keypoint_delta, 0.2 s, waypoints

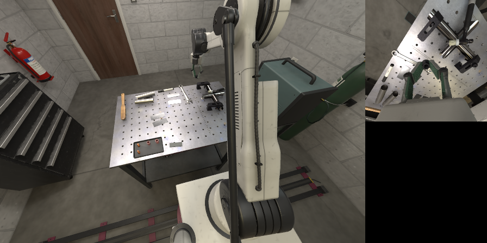R 103 511 802, 5 100 -2, 88 -5 -47, 19. Camera 671, 0 80 60, 100 0 0

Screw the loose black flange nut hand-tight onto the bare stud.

R559508541509499492479502516
